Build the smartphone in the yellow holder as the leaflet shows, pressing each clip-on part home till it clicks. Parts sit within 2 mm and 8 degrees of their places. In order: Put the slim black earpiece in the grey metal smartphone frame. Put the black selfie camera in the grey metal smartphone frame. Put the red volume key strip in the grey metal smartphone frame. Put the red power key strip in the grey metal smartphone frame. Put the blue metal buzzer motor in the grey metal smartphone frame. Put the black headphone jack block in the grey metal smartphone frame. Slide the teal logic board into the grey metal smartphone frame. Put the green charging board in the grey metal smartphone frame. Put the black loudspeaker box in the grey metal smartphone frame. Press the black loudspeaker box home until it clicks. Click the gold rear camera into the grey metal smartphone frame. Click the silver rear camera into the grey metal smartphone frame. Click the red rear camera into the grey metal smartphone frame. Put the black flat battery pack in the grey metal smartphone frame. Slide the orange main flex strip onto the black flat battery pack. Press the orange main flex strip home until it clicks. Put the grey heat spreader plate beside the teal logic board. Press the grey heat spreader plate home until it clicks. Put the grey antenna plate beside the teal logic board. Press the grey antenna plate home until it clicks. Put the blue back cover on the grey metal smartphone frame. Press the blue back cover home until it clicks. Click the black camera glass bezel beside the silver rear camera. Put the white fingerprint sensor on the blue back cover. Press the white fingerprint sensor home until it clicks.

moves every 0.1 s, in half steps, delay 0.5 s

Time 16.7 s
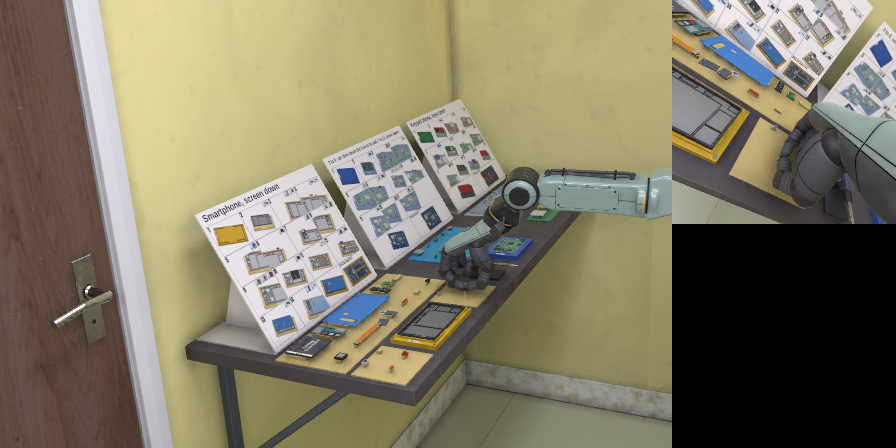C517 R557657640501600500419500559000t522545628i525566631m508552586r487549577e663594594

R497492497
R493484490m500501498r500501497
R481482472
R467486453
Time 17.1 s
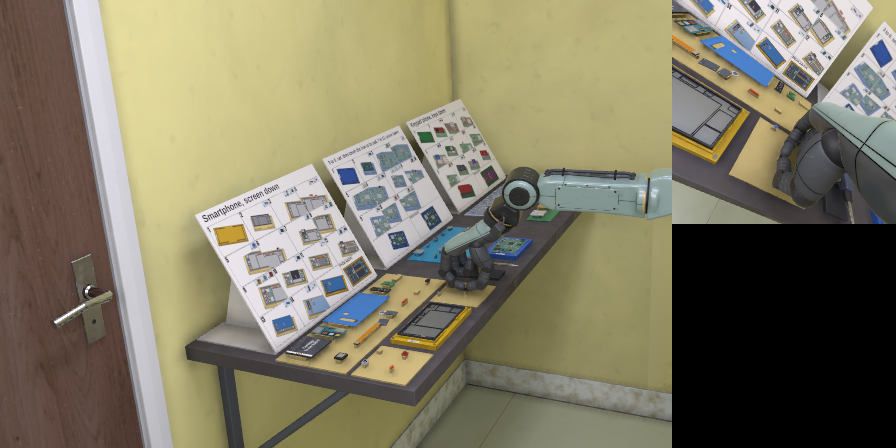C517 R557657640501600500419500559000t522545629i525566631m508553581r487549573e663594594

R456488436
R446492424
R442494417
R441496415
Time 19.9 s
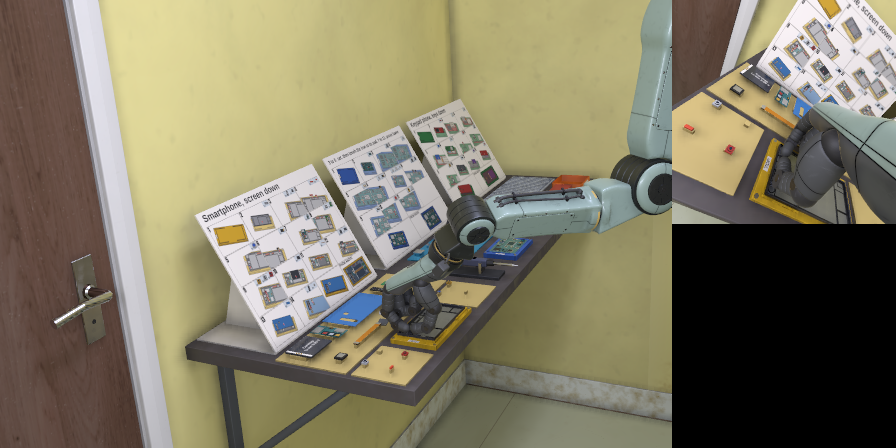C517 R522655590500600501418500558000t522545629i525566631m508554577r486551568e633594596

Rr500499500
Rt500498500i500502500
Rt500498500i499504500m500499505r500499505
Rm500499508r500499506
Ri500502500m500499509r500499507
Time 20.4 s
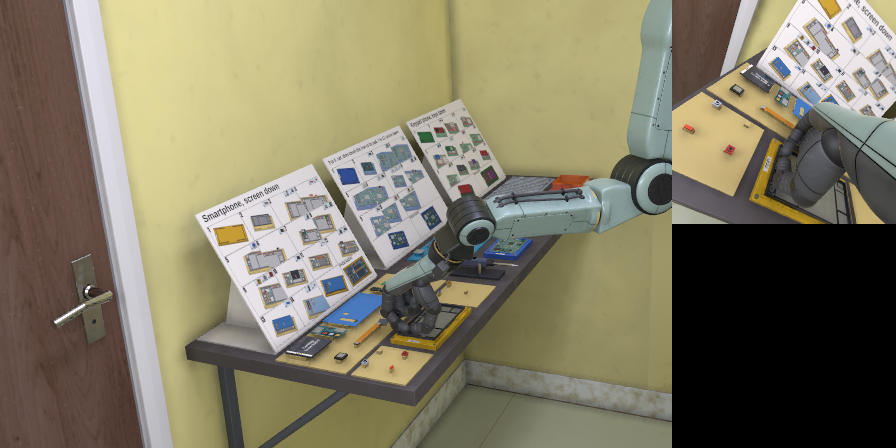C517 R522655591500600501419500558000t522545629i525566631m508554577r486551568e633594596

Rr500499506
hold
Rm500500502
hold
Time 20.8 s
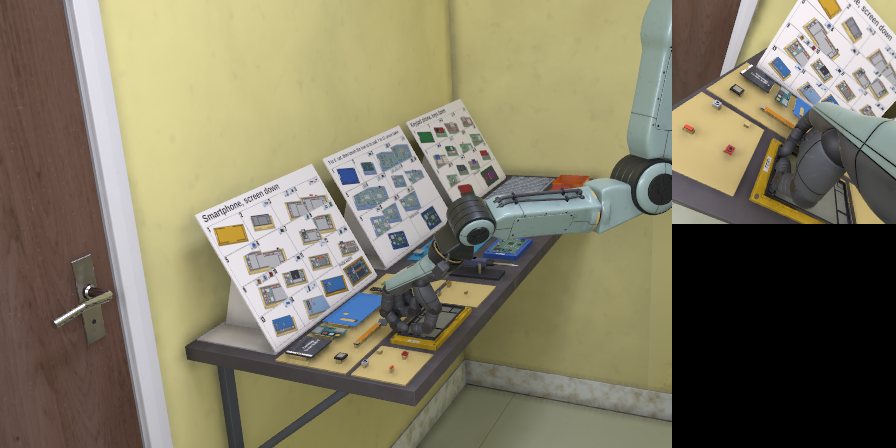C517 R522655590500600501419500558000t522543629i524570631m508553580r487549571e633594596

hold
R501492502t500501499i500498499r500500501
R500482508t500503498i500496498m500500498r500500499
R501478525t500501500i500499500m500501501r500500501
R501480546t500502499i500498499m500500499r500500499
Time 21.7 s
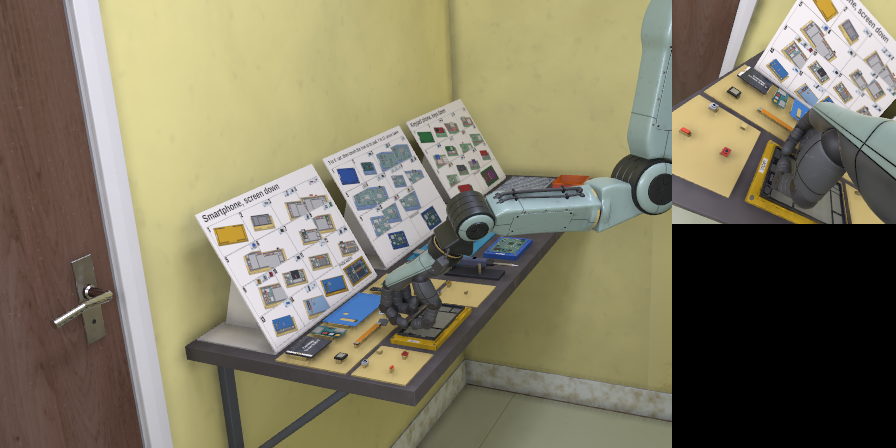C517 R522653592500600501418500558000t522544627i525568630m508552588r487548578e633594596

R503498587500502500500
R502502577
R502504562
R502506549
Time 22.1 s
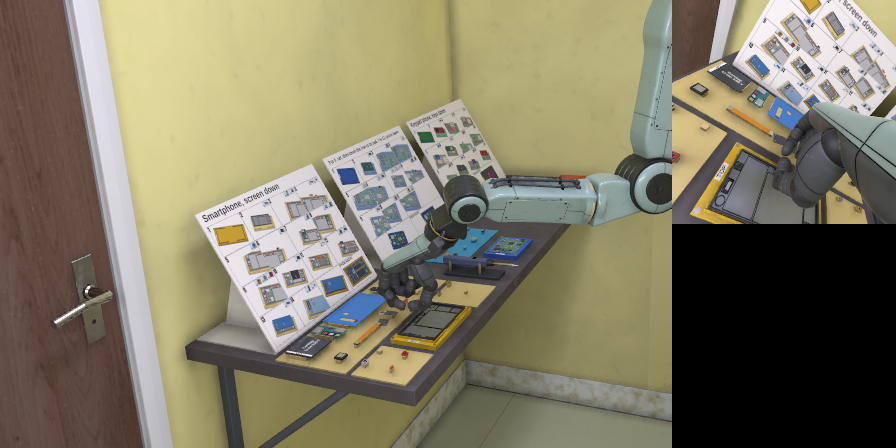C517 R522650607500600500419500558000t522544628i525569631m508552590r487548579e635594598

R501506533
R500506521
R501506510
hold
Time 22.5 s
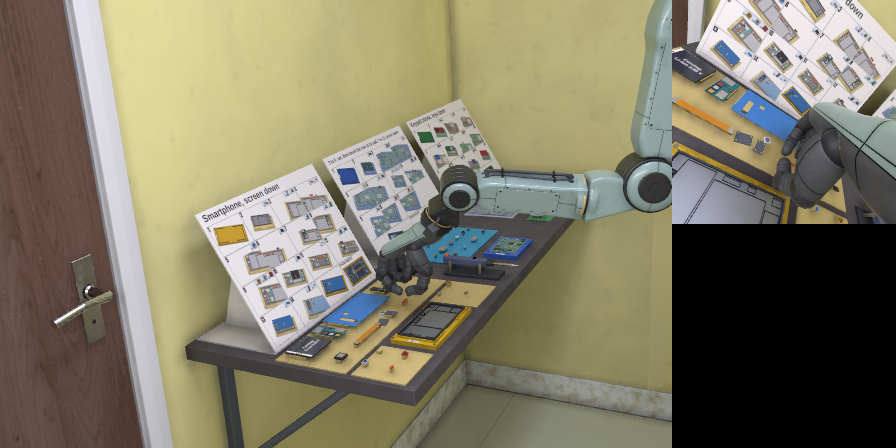C517 R523650627500600499419501559000t522544628i525569631m508552590r487548579e635594601

hold
hold
R500510500
R500520500
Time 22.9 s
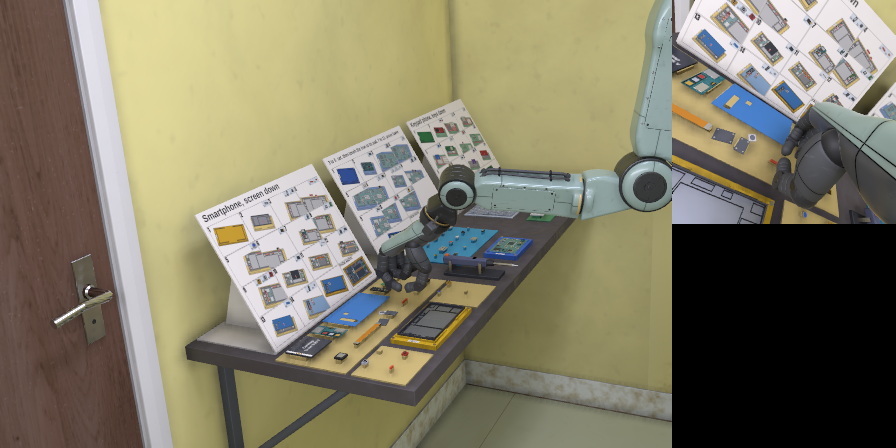C517 R523651632500600500419500559000t522544628i525569631m508552590r487548579e635594602

R498520501
R498514501
R500508500
R502506499
hold
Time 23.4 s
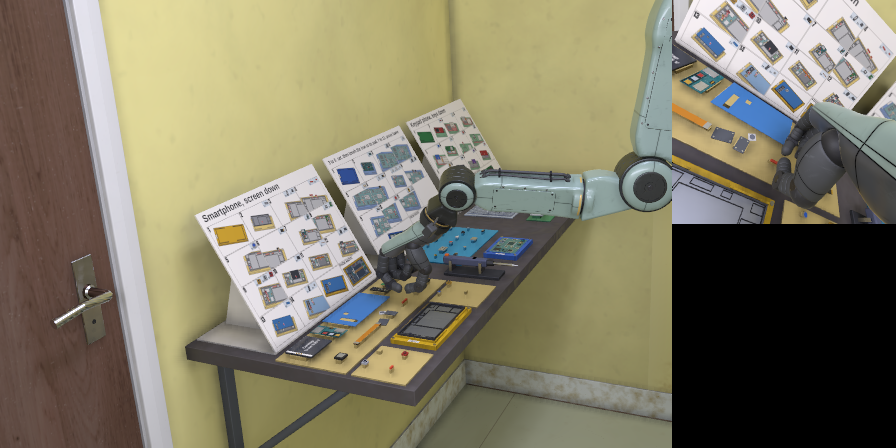C517 R523652632500600500419500559000t522544628i525569631m508552590r487548579e635594602

R500502500
Rt500502500i500498500
Rt500505500i500495500
hold
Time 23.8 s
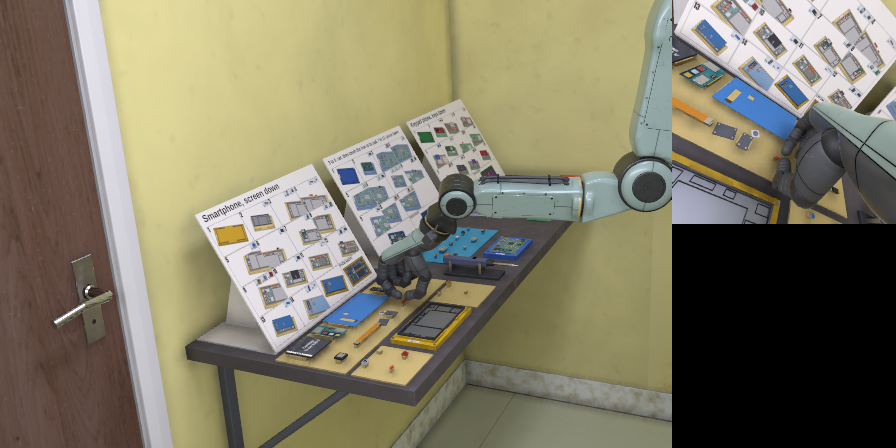C517 R523656632500600500419500559000t522544628i525569631m508552590r487548579e635594602

R500500500t500504500i501495500
Rt500500499i500499499
Rt501502498i501497497m500500498r500500498
Rt501503498i501496497m500499496r500500496
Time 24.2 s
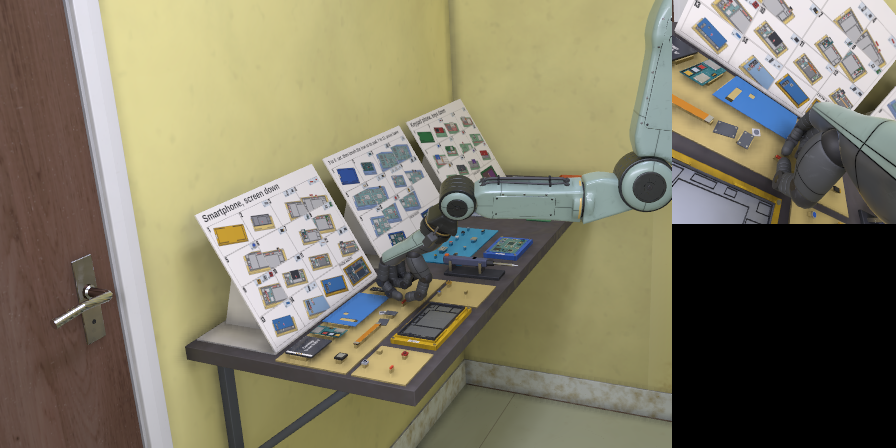C517 R523656632500600500419500559000t522544628i525569631m508552590r487548579e635594602

hold
Rm500500496r500500496
R500498500m500500496r500500497
R501490496m500500496r500500497
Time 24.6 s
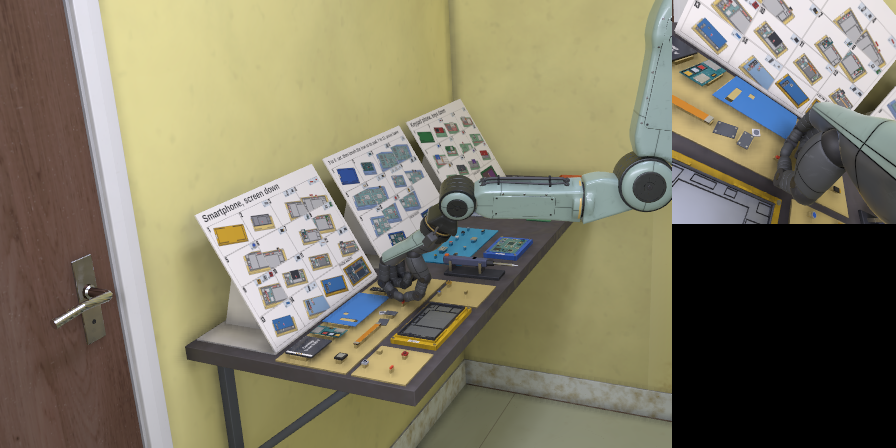C517 R523656632500600500419500559000t522547629i525565632m508552590r487548579e635594602

R501482489m500500496r500501497
R504480470
R507482448t500504498m500501497r500501497
R512488428
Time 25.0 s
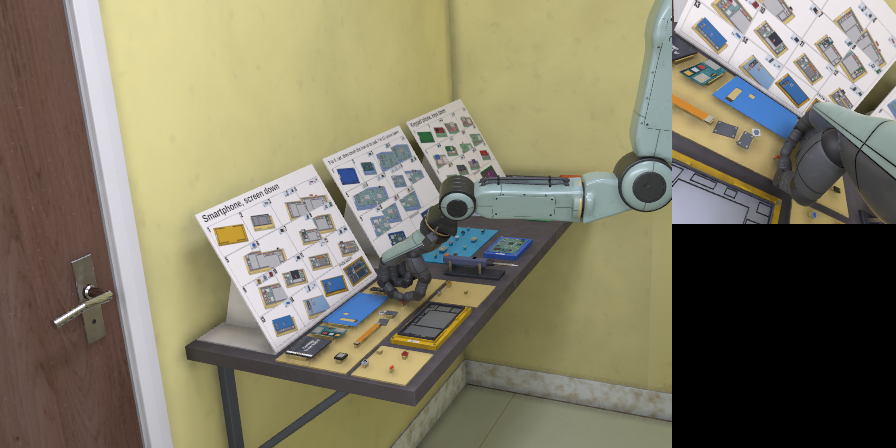C517 R523656632500600500419500559000t522547629i525565631m508551585r487548575e635594602

R512494421
R510500428500500500500m500501498r500502499
R508506441
R504510459
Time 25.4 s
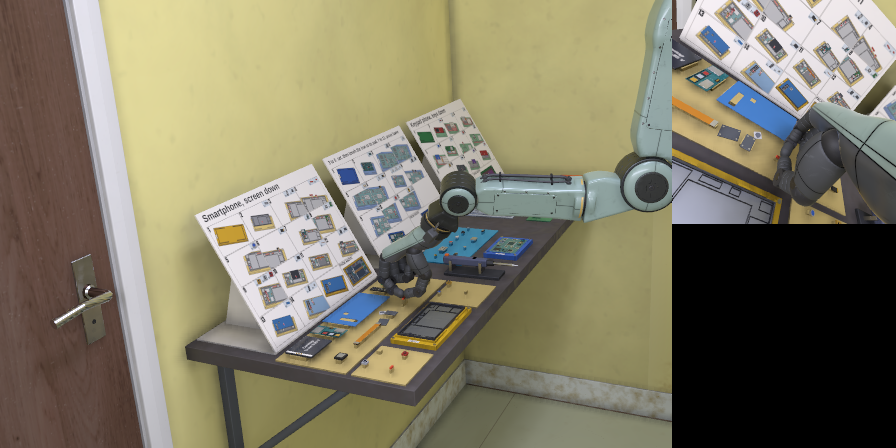C517 R523653629500600500419500559000t522547629i525565631m508552580r487549571e636594602

R503512476
R503508489
hold
hold
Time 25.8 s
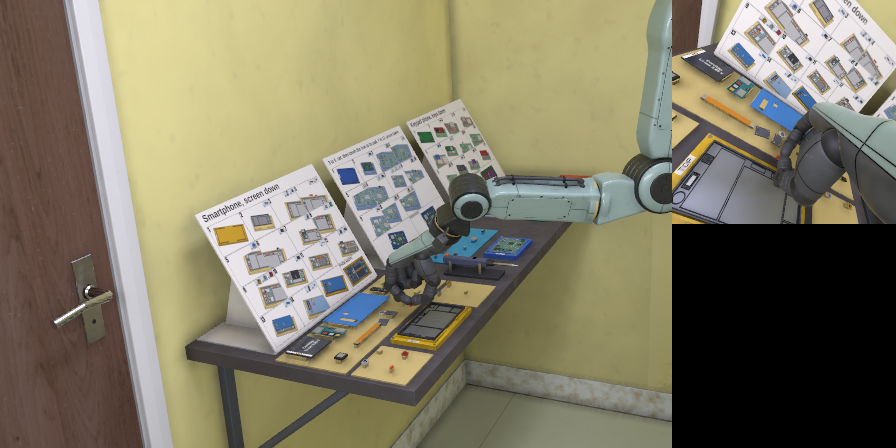C517 R526651613500600501419499559000t522547628i525565631m508553578r487550569e639594599

hold
R499502502500504500500
R499506502500506500500
R500506500500504500500
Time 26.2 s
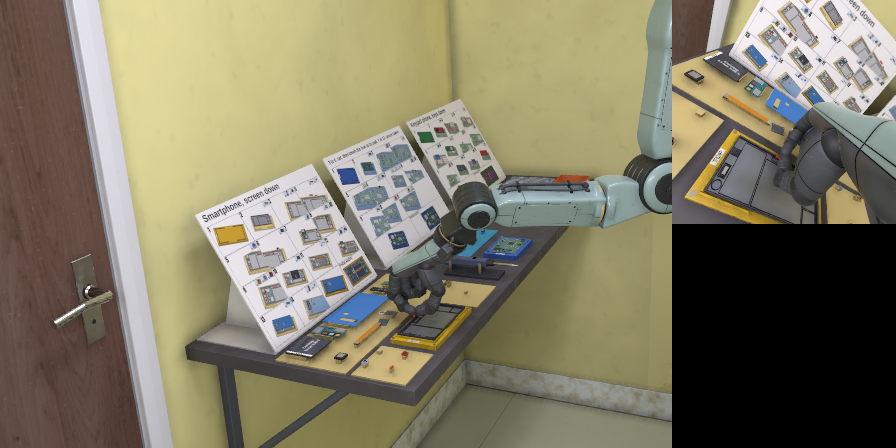C517 R527654607500600501419500559000t522547628i525565631m508553577r487552568e640595599

R502506499
hold
R500502500
hold
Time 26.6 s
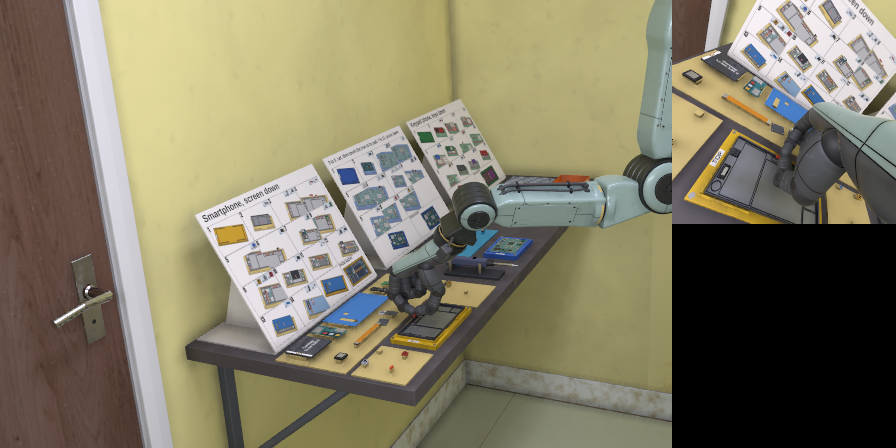C517 R527654607500600500420500561000t522547628i525565631m508553577r487552568e639594599

hold
hold
Rt500502499i500498499
Rt499500500i500499500
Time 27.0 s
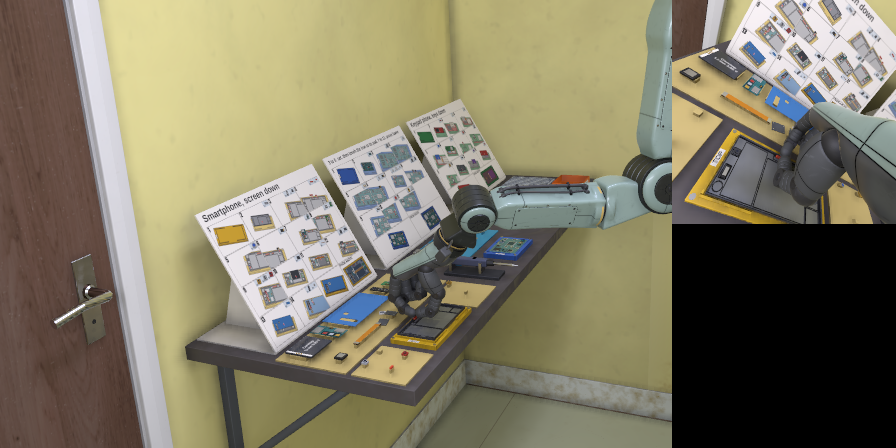C517 R527655607500600500421500562000t522547628i525565631m508553577r487552568e639594599

Rt500499500i500501500
hold
Rt501498500i500503500m500500501r500499501
Rt500499500m500499506r500498505
Rt500499500m500498509r500497508
Rm500499509r500498508
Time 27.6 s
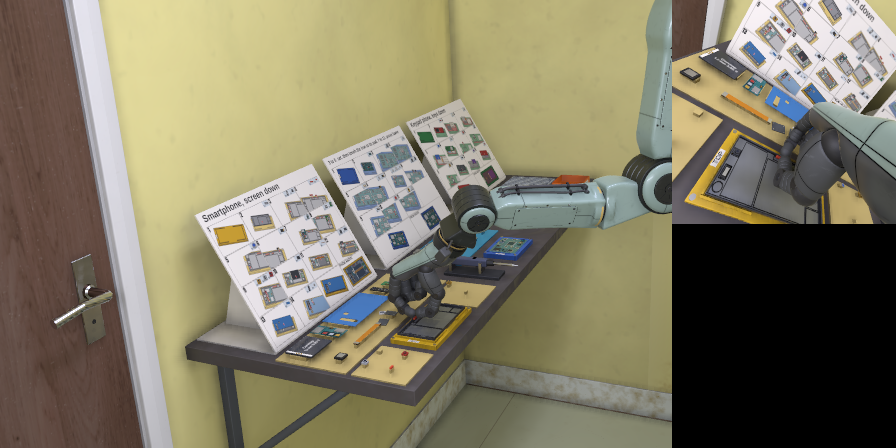C517 R527655607500600500421500562000t522547629i525565631m508553577r487552568e639594599

Rm499500506r500499505
Ri499500500r500500503
Rm500501502
R499494498t500499500i500501500r500500501
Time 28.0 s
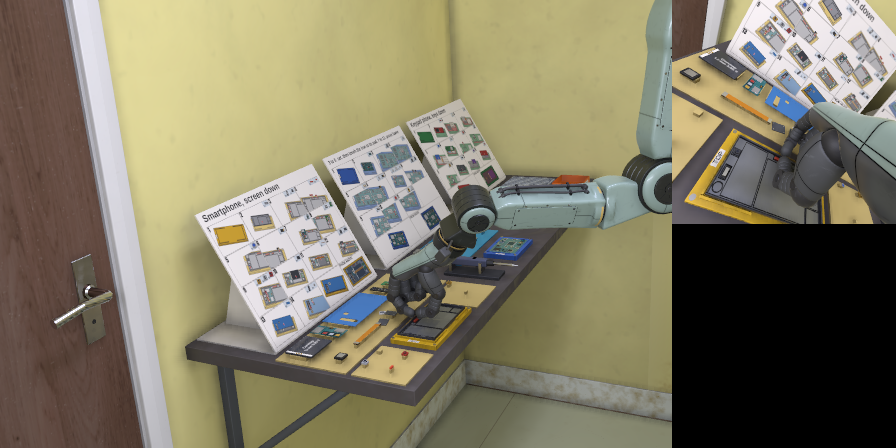C517 R527655607500600500421500562000t522545629i525568631m508552581r487550572e639594599

R498486494i500501500
R494480479
R486480458
R476484434
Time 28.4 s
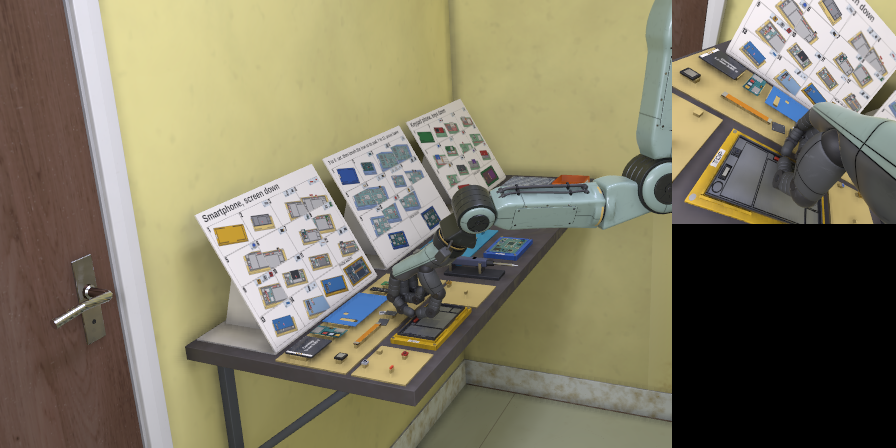C517 R527655607500600500421500562000t522545628i525568631m508552588r487548579e639594599

R470488415500498500500
R468492405
R466494401498498499500
R467498403498498499500
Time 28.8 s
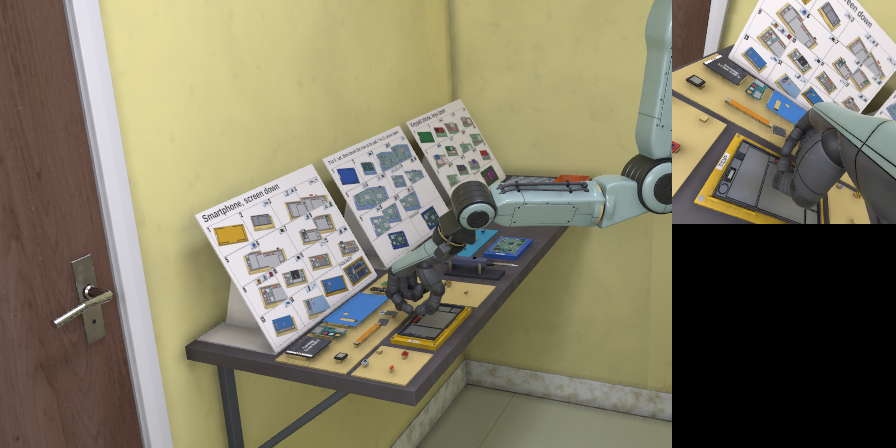C517 R526652604500600500421500562000t522544629i524569631m508553589r487548579e638594599

R469500411
R475502422500498500500
R479504435
R484506453498498501500
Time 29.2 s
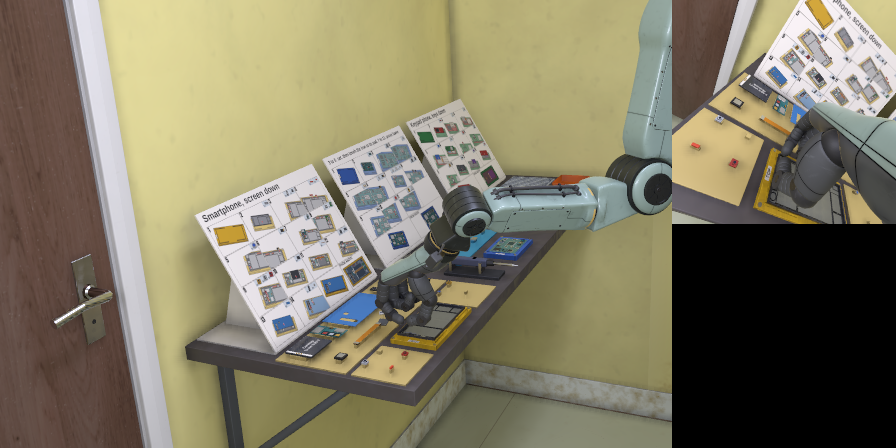C517 R519649585500600501421499561000t522544629i524569631m508553589r487548579e630593595

R489506470
R495506483
hold
hold
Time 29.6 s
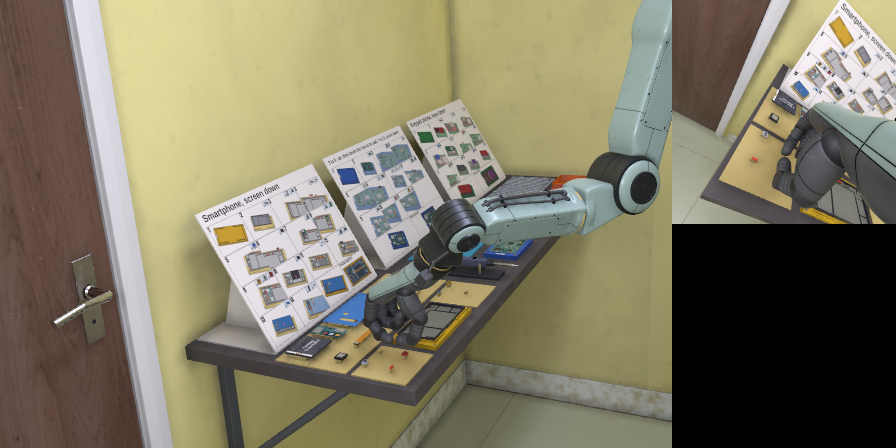C517 R513650566500600501420500560000t522544629i524569631m508553589r487548579e619590587

hold
R500512500
R500522500
R500520500
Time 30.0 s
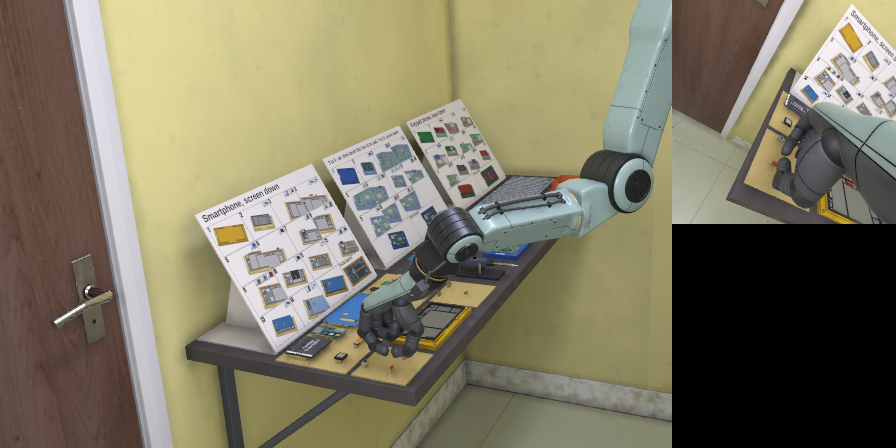C517 R511651560500600500420500559000t522544629i524569631m508553589r487548579e615588583

R500514500
R500508500
R502506499
hold
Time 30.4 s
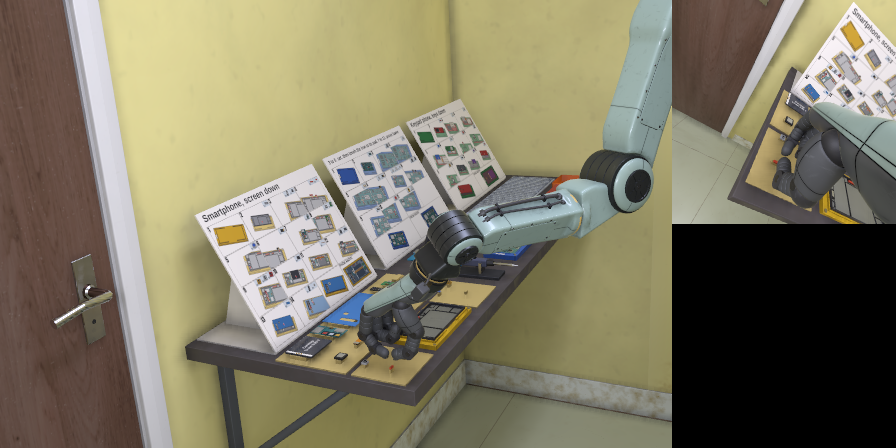C517 R511653560500600500420500559000t522544629i524569631m508553589r487548579e615588583

R500504500
Rt500502500i500498500
Rt500505500i501495500
Ri501495500
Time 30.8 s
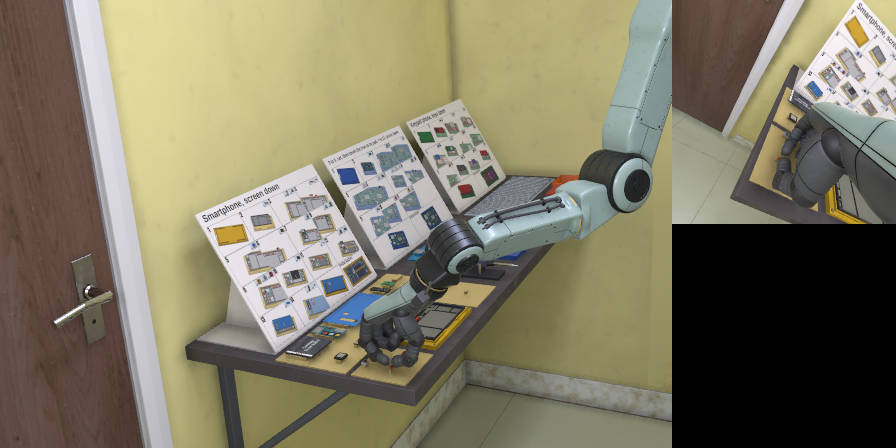C517 R511656560500600500420500559000t522544629i524569631m508553589r487548579e614588583

Rt500504500i500496499
Rt500501499
Rt501503498i501496497m500500497r500501497
Rm500500496r500500496
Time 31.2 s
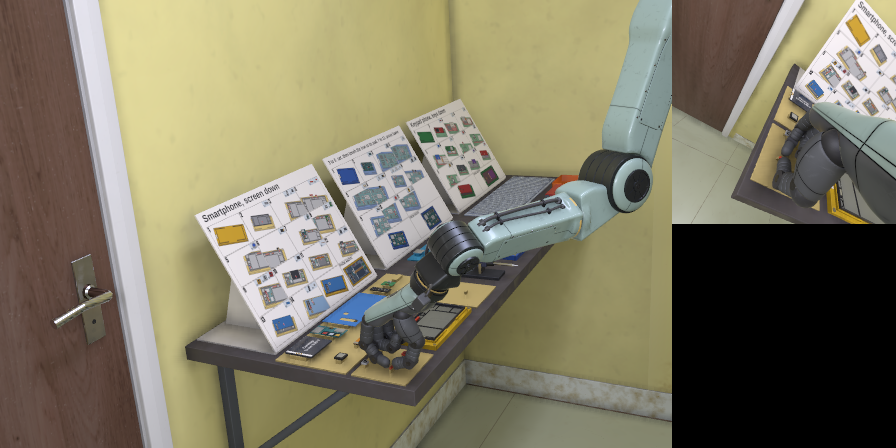C517 R511657560500600500420500559000t522545629i525568631m508553589r487548579e614588583

Rt501504498i501495498m500500496
Rm500500496r500500497
R501498502m500500496r500500497
R502492506m500500496r500500497
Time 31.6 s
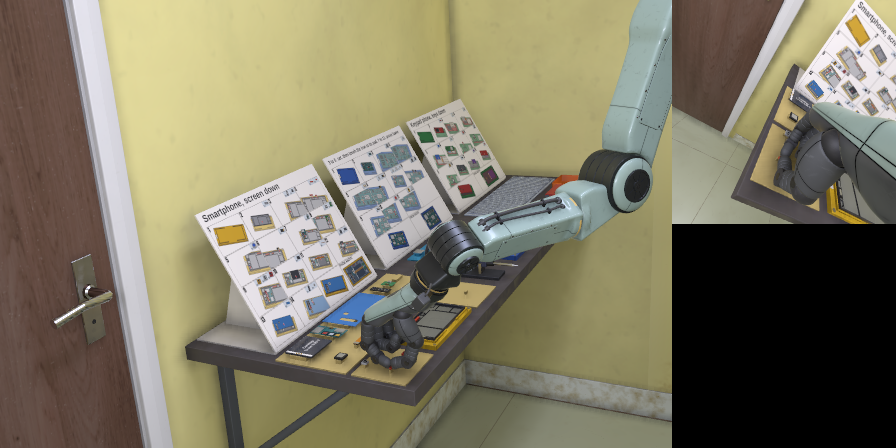C517 R511656560500600500420500559000t522547629i525565631m508553589r487548579e614588583

R505484511m500500496r500501497
R510484528
R517486549m500501497r500501497
R524488568
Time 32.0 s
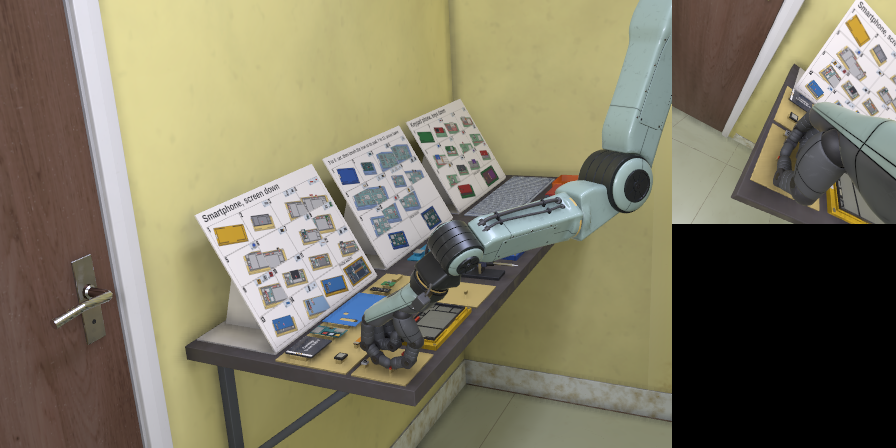C517 R511656560500600500420500559000t523547629i525565631m508553583r487549574e614588583

R531492583
R536496592m500500499r500502499
R534496594
R534498594500498500500
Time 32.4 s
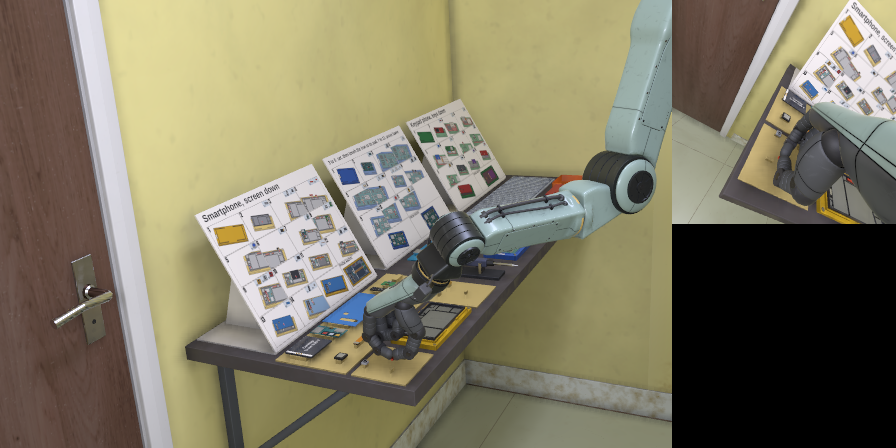C517 R512653564500600500420500559000t523547629i525564631m508553579r487550571e617589585

R534500594
R533502588
R530504579
R523506564
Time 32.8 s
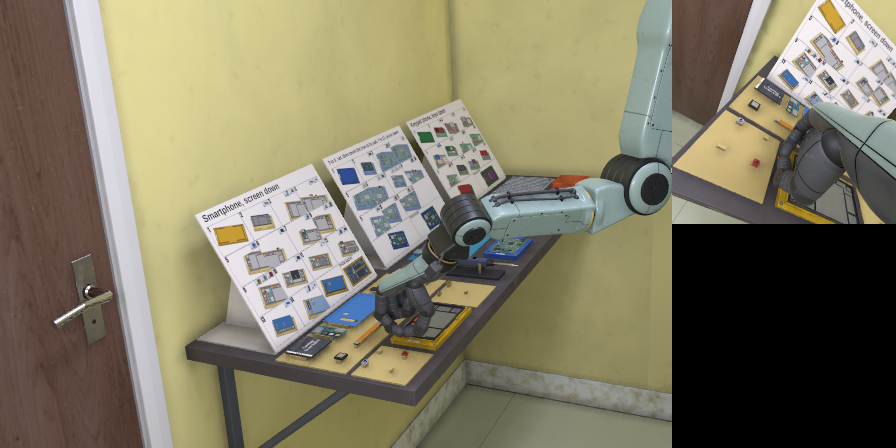C517 R520652585500600500419500559000t523547629i525564631m508554577r487551568e630593595

R519506551
R513506536
R509508522
R503504512
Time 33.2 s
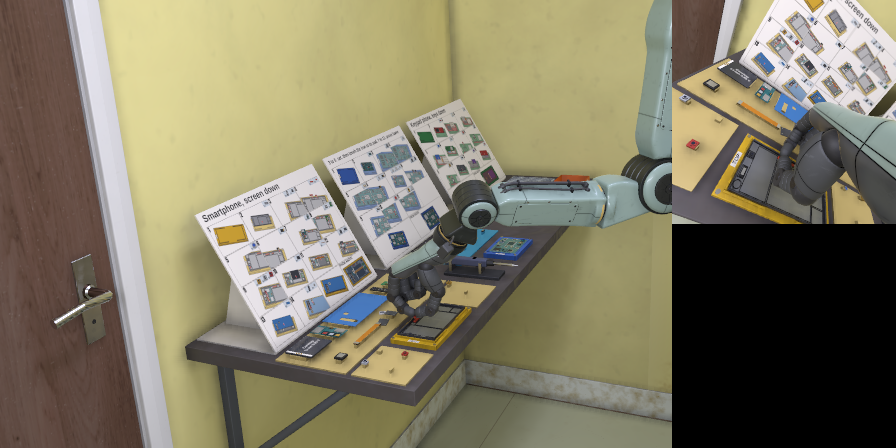C517 R527652603500600499419501558000t523547629i525564631m508554577r487552568e638594598

hold
hold
hold
R500504500
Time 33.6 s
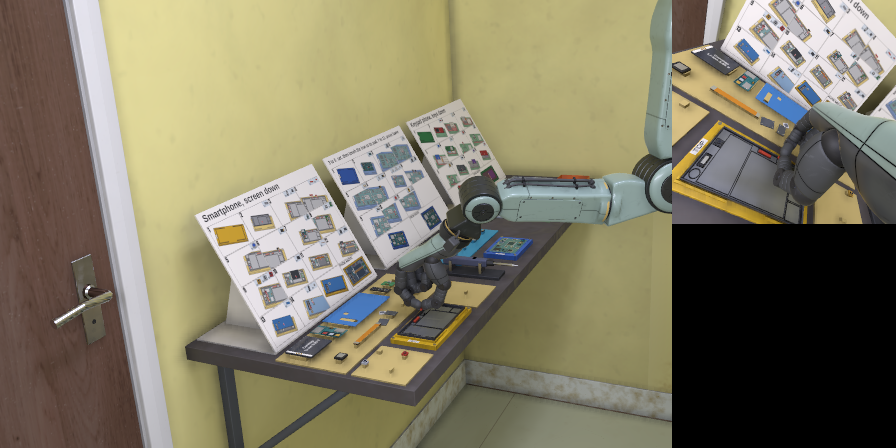C517 R530653613500600499419501559000t523547629i525564631m508554577r487552568e643595600

R500508500502500499500
R500506500
R500504500
hold
hold
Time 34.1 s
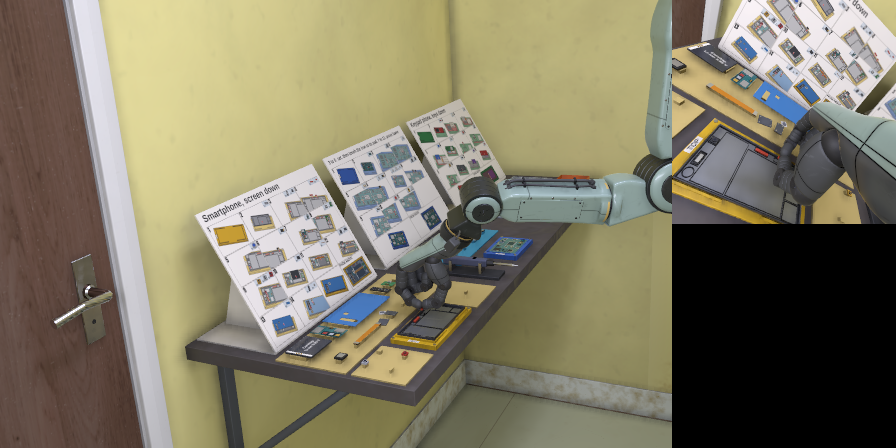C517 R531654614500600500419500559000t523547629i525564631m508554577r487552568e644595600

hold
Rt500502499i500498499
Rt500501500i500499500
Rt500499500i500501500
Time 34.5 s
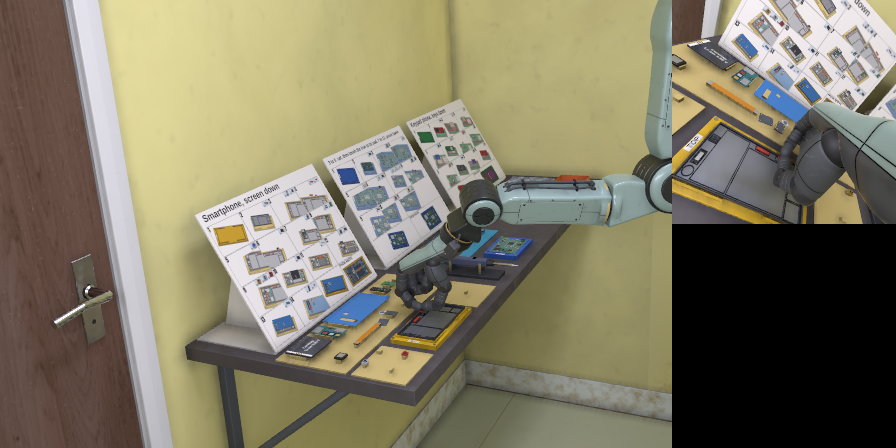C517 R531655614500600501419500559000t523547629i525564631m508554577r487552568e644595600

hold
Rt500498500i500502500
Rt500498500i500502500
Ri499503500
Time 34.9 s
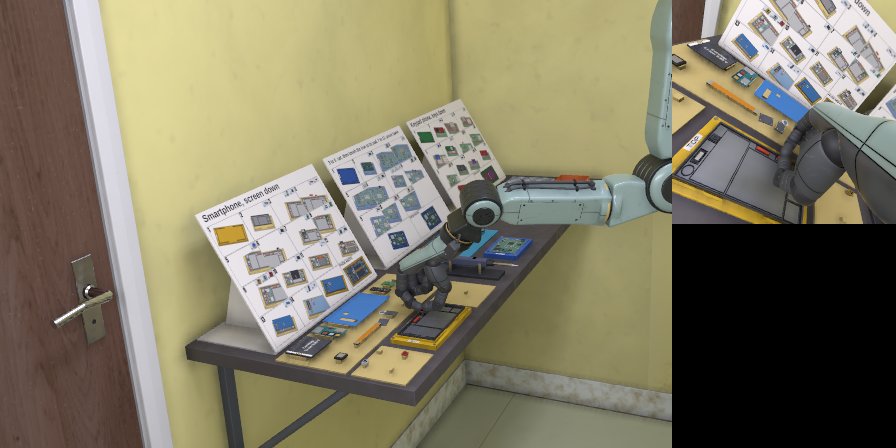C517 R531655614500600500419500559000t522547629i525564631m508554577r487552568e644595600

Ri499503500
hold
Rm500499504r500498504
Rm500499508r500499506
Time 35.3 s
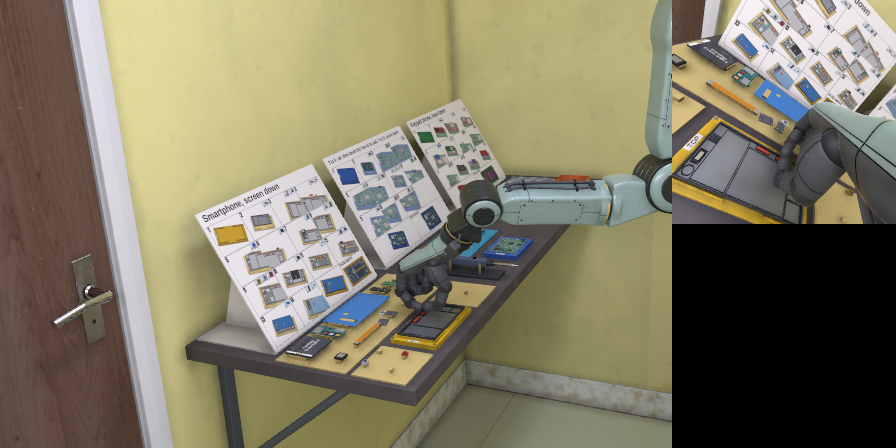C517 R531655614500600500419500559000t522546629i525566631m508554577r487552568e644595600

Rm500499509r500499506
Rm500500507r500499506
R501496502t500497500i500502500m500499504r500498505
R501488502i500502499m499500503
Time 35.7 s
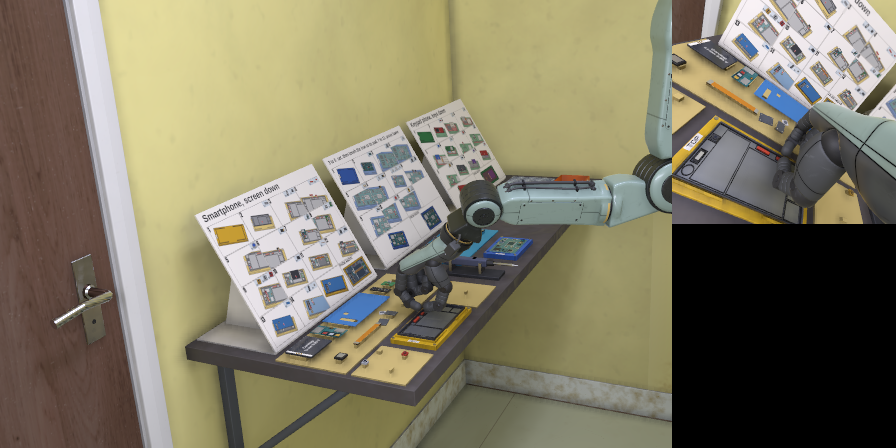C517 R531655614500600500419500559000t522545629i524569631m508553578r487551569e644595600

R506482513
R513480530m500501501r500500501
R521482550
R530488564500502500500
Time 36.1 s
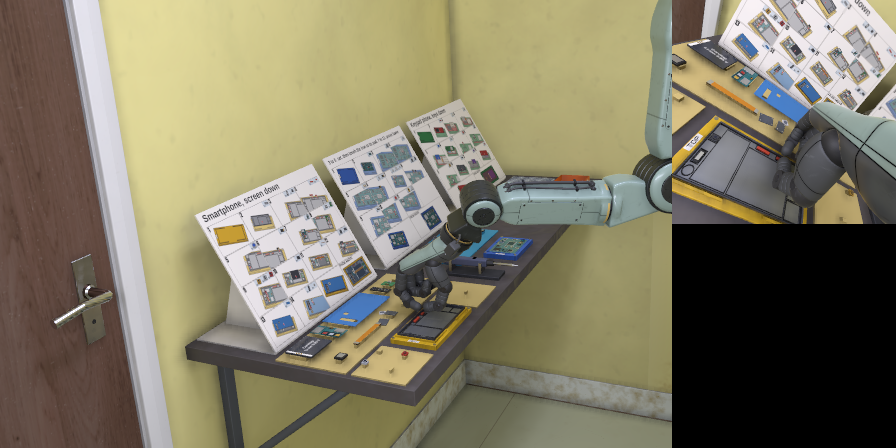C517 R531655614500600500419500559000t522544629i524569631m508552587r487549577e644595600

R531494570
R531498568
R528502558
R521504548
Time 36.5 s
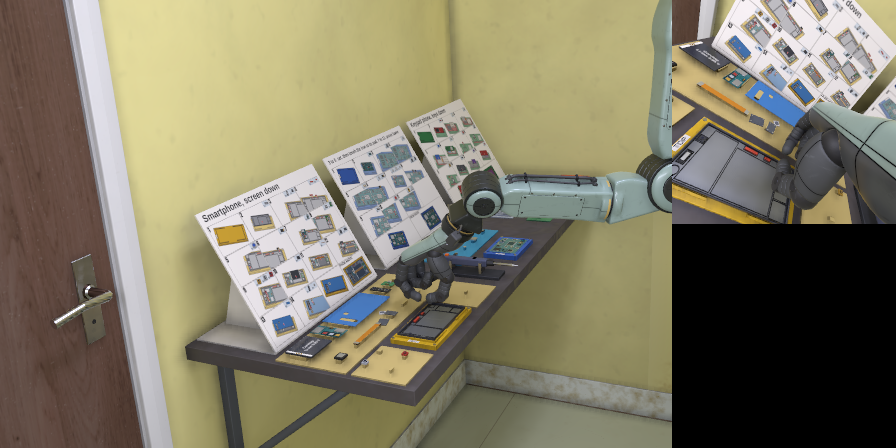C517 R533651618500600500419500559001t522542629i524571630m508552589r487548579e645595600

R515506535
R511510524
R506508513
hold
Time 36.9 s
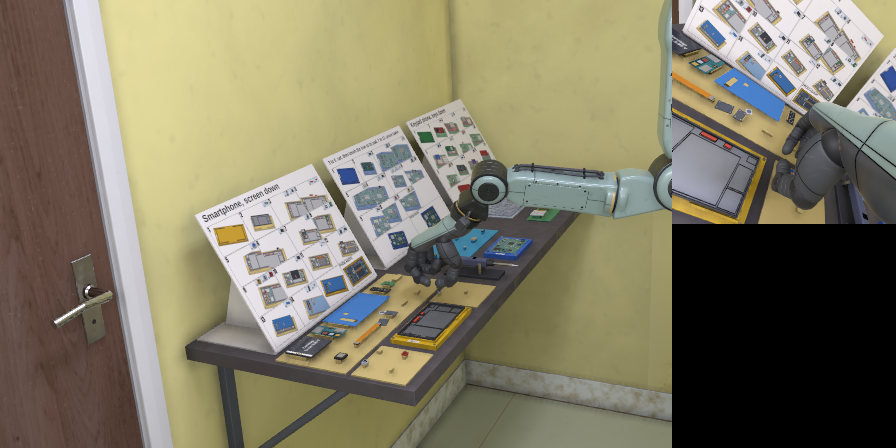C517 R539650633500600500419500559001t522542629i524571630m508553589r487548580e650595599

hold
hold
R500512500500504500500
R500522500500510500500
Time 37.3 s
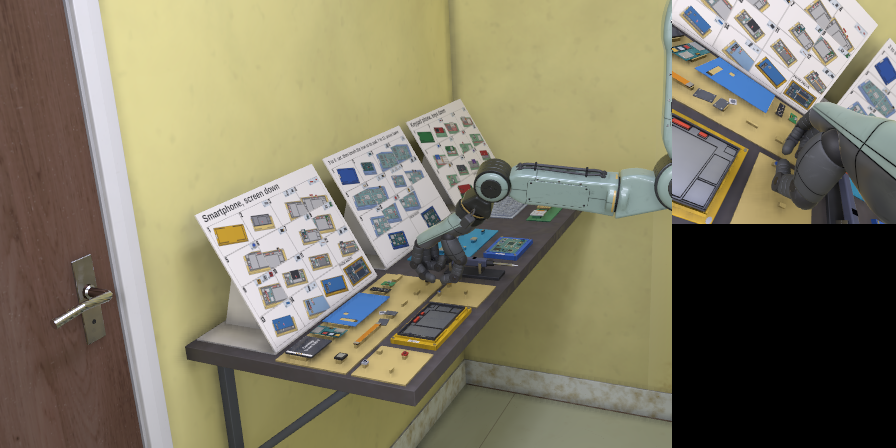C517 R542651640500600500419500559001t522542629i524571630m508553589r487548580e651595599

R500520500500512500500
R500512500500510500500
R500508500
R500506500
R500504500
